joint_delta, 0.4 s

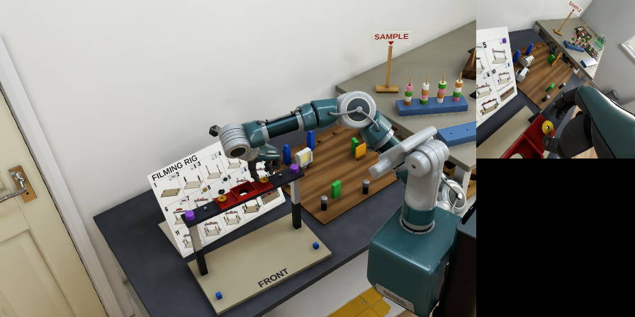R joints 134 -5 -121 66 124 -115 146, 512 38 1071, 1 1 -100, -6 -100 -1, 35, tips 15 22 125, 24 71 125, 7 72 126, -10 42 64, -22 40 58. Torso joints 559. Base. Camera -286 852 2085, 57 -52 -64, -73 -67 -11

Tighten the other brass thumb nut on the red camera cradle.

R509603601690313620261501t500500500i500500500m499500499r500499501l501499501
